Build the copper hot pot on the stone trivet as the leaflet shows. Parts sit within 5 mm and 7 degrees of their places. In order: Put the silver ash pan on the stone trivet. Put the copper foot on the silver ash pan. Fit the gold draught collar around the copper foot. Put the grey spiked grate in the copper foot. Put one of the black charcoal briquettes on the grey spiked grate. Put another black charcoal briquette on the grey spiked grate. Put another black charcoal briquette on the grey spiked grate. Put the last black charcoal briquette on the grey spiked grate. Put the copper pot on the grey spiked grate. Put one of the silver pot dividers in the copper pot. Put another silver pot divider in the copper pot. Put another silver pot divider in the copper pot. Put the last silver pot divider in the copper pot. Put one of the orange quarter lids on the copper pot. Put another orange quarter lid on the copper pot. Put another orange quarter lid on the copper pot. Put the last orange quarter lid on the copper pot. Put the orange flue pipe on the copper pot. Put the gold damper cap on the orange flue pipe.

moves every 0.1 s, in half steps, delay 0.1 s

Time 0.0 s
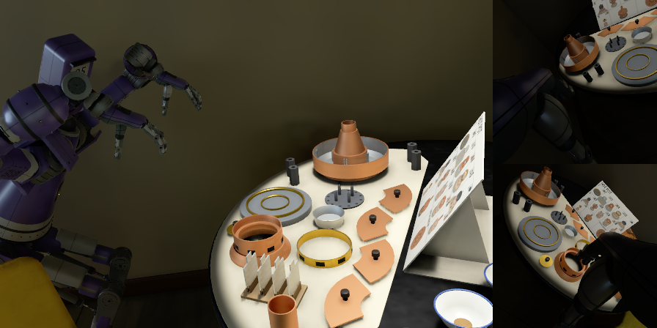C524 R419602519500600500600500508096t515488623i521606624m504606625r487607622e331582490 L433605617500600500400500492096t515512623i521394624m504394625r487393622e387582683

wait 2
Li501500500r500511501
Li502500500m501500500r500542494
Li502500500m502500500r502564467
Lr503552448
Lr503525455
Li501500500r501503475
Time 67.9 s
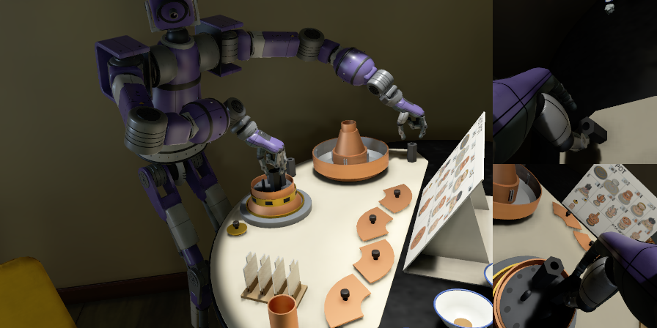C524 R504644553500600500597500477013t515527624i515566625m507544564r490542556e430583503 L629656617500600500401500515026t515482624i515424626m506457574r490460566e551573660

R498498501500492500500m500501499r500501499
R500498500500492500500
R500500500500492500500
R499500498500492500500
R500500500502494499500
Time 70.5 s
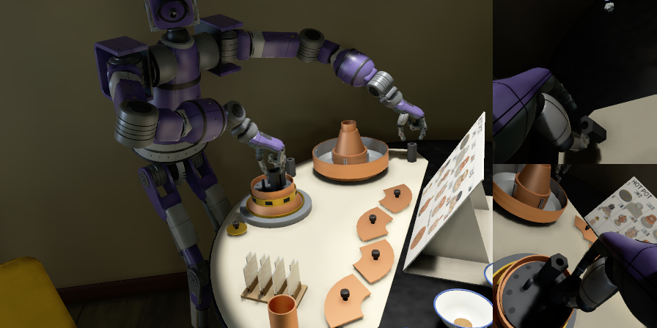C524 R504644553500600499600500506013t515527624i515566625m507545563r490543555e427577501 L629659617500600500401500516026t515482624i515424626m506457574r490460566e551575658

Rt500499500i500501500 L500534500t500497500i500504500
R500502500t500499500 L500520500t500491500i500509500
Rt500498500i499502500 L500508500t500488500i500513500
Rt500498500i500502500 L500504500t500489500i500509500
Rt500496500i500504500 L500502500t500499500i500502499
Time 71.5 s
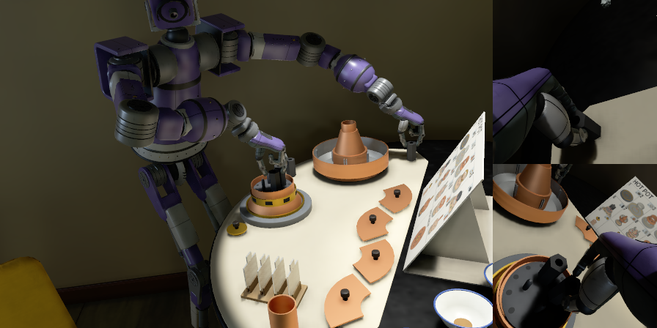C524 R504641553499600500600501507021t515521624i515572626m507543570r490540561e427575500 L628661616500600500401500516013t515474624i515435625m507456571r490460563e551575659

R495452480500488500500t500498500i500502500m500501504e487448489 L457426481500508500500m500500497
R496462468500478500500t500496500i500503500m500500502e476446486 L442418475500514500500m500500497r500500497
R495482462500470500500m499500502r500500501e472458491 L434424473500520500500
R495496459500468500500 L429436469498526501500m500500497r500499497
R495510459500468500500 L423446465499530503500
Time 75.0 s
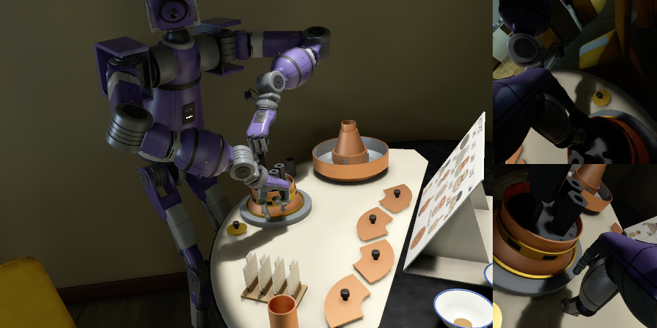C524 R502664530499600500579501561027t514518624i515575626m506543574r490540566e422579500 L495633559500600501545499589013t515474624i515435625m507455564r490458556e554569635

hold
L501500497
L501502497
L500502496
L500502496499498498500
hold
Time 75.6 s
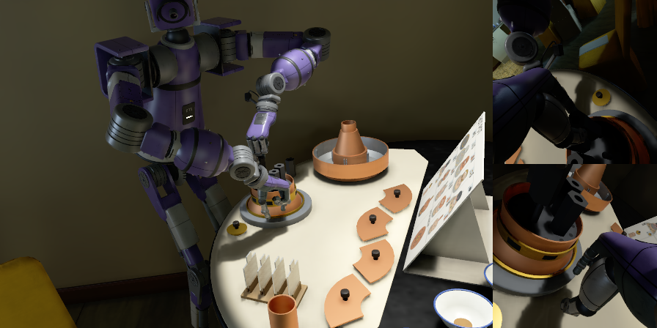C524 R502664530499600500579501561027t514518624i515575626m506543574r490540566e422579500 L495634558500600500545500589013t515474624i515435625m507455564r490458556e554570635

hold
hold
L502512499
L502526499501502502500
L502536499
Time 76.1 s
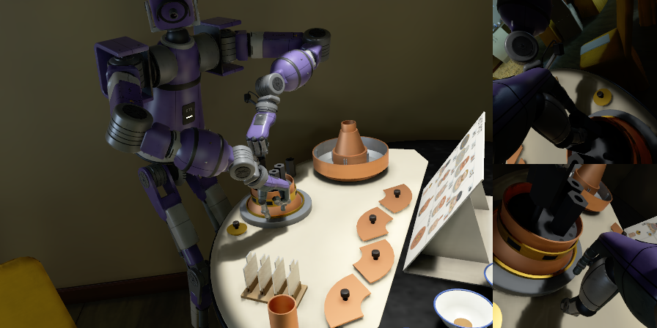C524 R502664530499600500579501561027t514518624i515575626m506543574r490540566e422579500 L495636558501600500545500589013t515474624i515435625m507455564r490458556e554571634

L500538500
L500530500
L500522500t501484496i503515496m500500499
L501514502t500495499i501505499
Lt500501500i500499500m500500501
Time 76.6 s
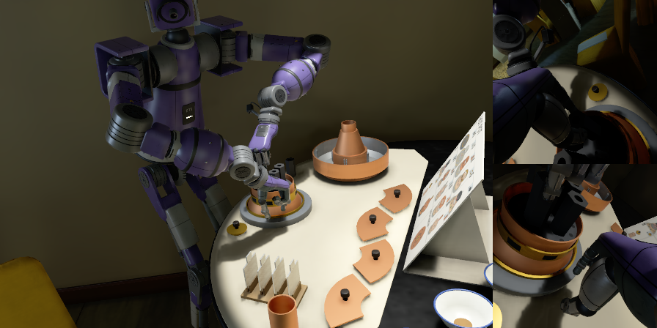C524 R502664530499600500579501561027t514518624i515575626m506543574r490540566e422579500 L495644557500600500545499589014t515474624i515435625m507455563r490458556e553576634

L500502500i499499500m500500501
Lt500502500i499499500
Lt500502500i500498500
Lt500504500i500495500m500500501r500501501
Lm500502504r500501505
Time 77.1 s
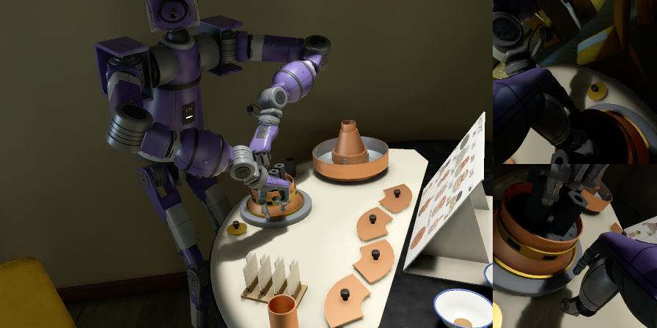C524 R502664530499600500579501561027t514518624i515575626m506543574r490540566e422579500 L495644558500600500545500589018t515477624i515432626m507455564r490458556e553576634

L500496500t500502500m500501507
L500484500m499501507r500501506
L504468503m499500506r500501505e504474503
L514454508m500500502r500501504e506460515
L527448519m500500502
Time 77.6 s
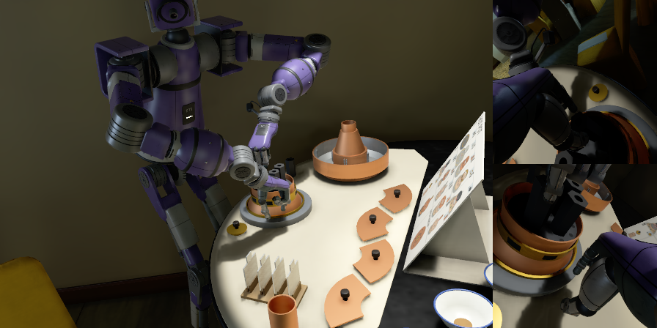C524 R502664530499600500579501561027t514518624i515575626m506543574r490540566e422579500 L495641558500600500545500589022t515479624i515428626m506457572r490459563e553574634

L550460536m500499502
R501498502 L570472550
R507486505 L578482557
R515470510 L584486560
R527450519 L583488559
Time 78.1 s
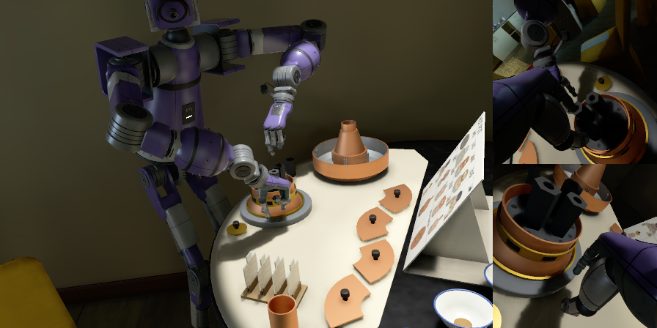C524 R503662531499600500579501561027t514518624i515575626m506543574r490540566e423577500 L512631570500600500545500589022t515479624i515427626m506456574r490460566e552563660

R540434530 L584488560
R551438545e548460507 L584490560
R558450554e562464516 L584490560
R563470568e574478525 L584488560
R565490578e579492534 L584488560
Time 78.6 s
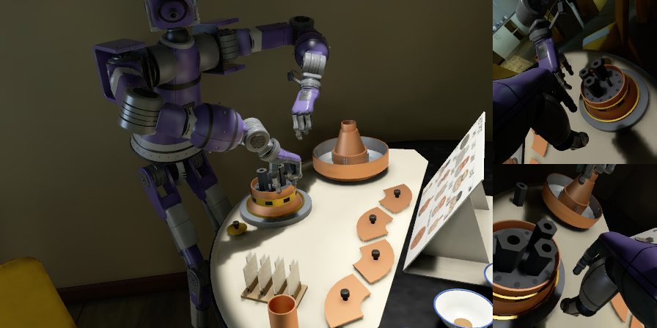C524 R515647542499600499579501561027t514518624i515575626m506543574r490540566e437568503 L536627587500600500545500589022t515479624i515427626m506456574r490460566e544562680

R559500584501500497500e577498539 L584490560
R554500587e573496544 L584488560
R540506592e568500547 L583490559
R531512595e561504548 L582492557500500500500
R520516597 L578504557
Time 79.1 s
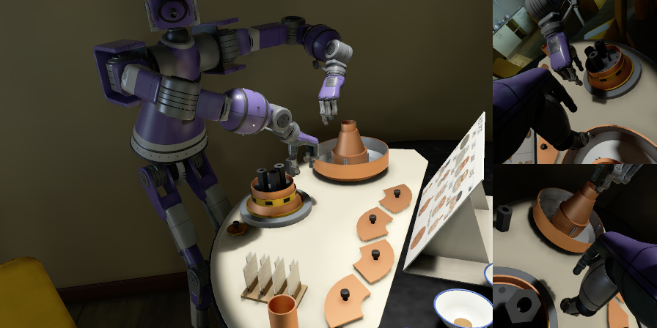C524 R530648567500600500579500561027t514518624i515575626m506543574r490540566e457568515 L559624603500600500545500589022t515479624i515427626m506456574r490460566e539562687

R510516603 L573514553
R498516602 L554518539
R488518601e522558538 L534516524
R478516600e504588536 L516508512
R471514595e494598538 L504502503
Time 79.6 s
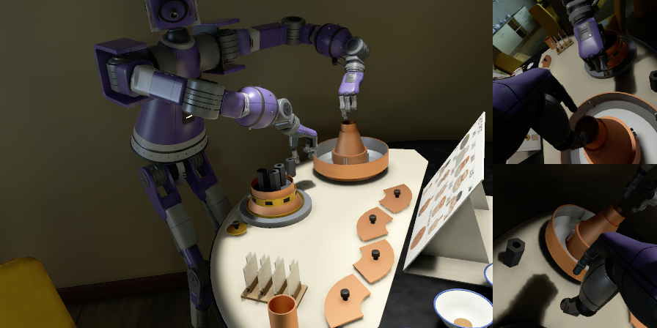C524 R530653595500600500579500561027t514518624i515575626m506543574r490540566e465582527 L574628614499600500545501589022t515479624i515427626m506456574r490460566e540562686

R466512590e490596543
R464514582e484594548
R472508560e481572540
R479506540e484552529
R490504519e493526516
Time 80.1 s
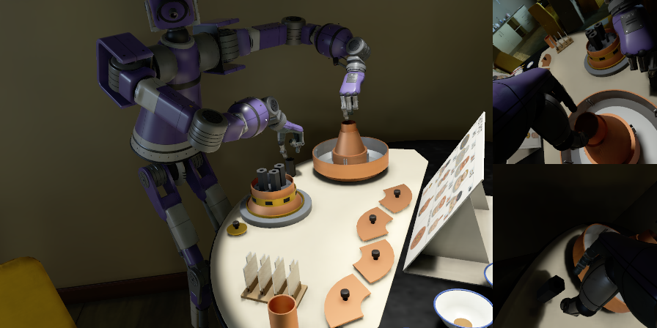C524 R521656616500600500579500561027t514518624i515575626m506543574r490540566e462603538 L574627614500600500545500589022t515479624i515427626m506456574r490460566e540563686

hold
R500500500
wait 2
Lt500503501i501495501m500500504
Lt500513502i502486502m499499520
Lt500524500i505475500m498472544
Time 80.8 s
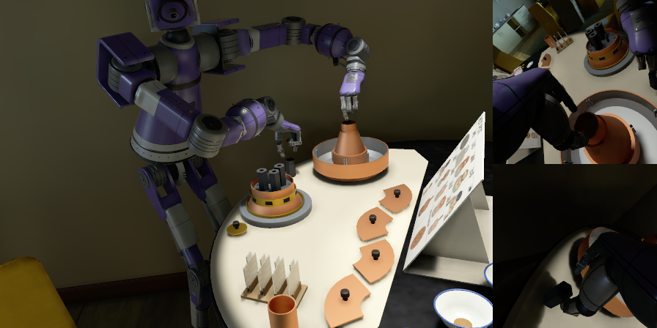C524 R521656617500600500579500561027t514518624i515575626m506543574r490540566e461604539 L574628614500600500545500589025t514481625i515425626m506457577r490460566e540563686

Lt501528498i504476498m497446545
Lt501521497i506481497m501446529
Li505490498m502463508
Lm502482500
Lm501492499
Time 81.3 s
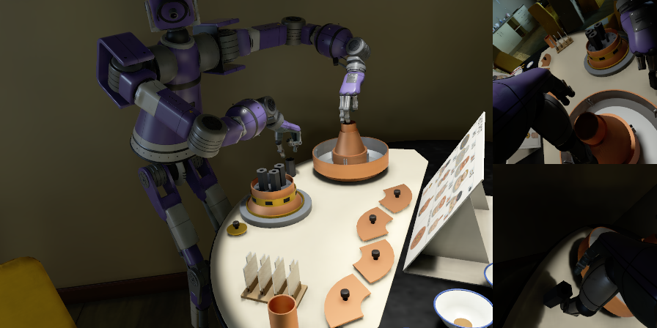C524 R521656617500600500579500561027t514518624i515575626m506543574r490540566e461604539 L574628614500600500545500589096t515512623i523394624m506399626r490460566e540563686

R500502500 Lt500498501i500503501m500503500
R500514500e488520507 Lt500492501i500508501m500511500
R500528500e478536514 Lt500489501i500512501m500512500
R500534500e475540516 L498500501500498500500t500487501m500511500
R500534500t500503500i500496500e476538518 Lm500505500
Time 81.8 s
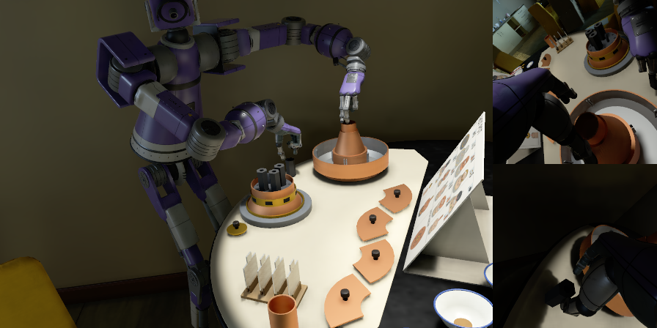C524 R521660617500600500579500561027t514518624i515575626m506543574r490540566e458610541 L574627614500600500545500589084t515504624i523406627m506406625r490460566e540563686

R500524500t500509500i500491500e479530516 L499500503i500505499m500505500
Rt500512500i500487500e487518510 Lt500497498i500502499
R500502500t500511500i500491500 L498502501t500499499i500503500m500503500
Rt500505500 Lt499500500i500499500m501500500
Rt501505498i501491497m500500499 Lt500495500i500504500m500504499
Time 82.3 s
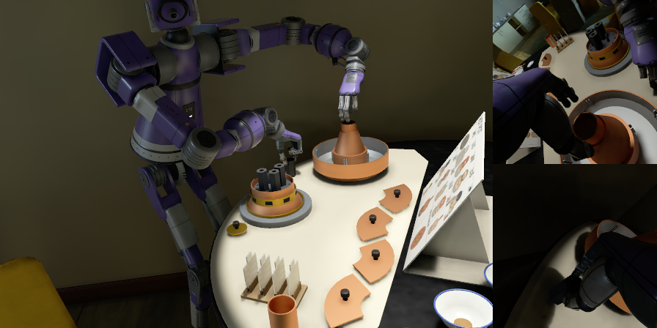C524 R521664617500600500579500561014t514526625i515567626m506543574r490540566e455614544 L574628615500600500544500590069t515495624i523411625m506412626r490460566e539563687

R500498500t502512496i503483494m500500497r500500497 Lt500498500i500502500m500501500
R499486498t503519494i504478492e494504501 Lt500494500i500502500m500503500
R498468492501502502500t502520494i503482494m500500497r500500497e495502496 Lt500501500m500499500
R489452476501506502500t502521494i502482494m500500497r500500497 Lm500499500
R483440457500510500500m500500497
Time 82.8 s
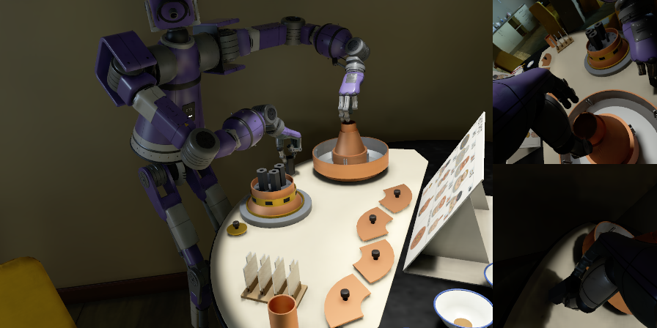C524 R520661616500600500580500560013t515525624i516564625m506543571r490540563e454615543 L574628615500600500544500590063t515491625i523413625m506414625r490460566e539563687

R476438440500518500500m500500497r500500497
R469442428500524500500
R468446426500528500500m500500497r500501497
R468446424500530500500
R468448424499530503500m500500497r500501498e465482453
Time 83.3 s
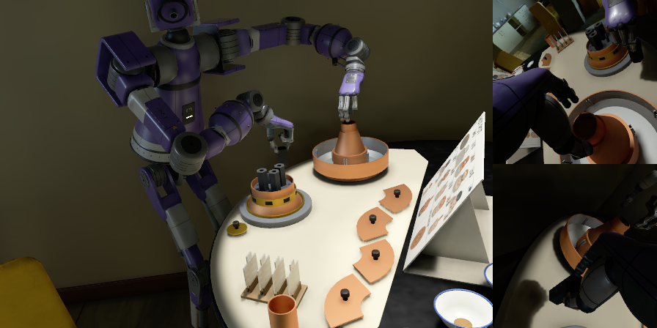C524 R512643598501600501591499542013t515526624i515564625m506543567r490541558e444612528 L574628615500600500544500590065t515493625i523413625m506413625r490460566e539563687

R469450425499530503500e468478456
R469450425500530500500m500501498r500501499
R467456425498530501500 L500500500
R468476426499526503500
R473502435501522502500m500501499r500501499
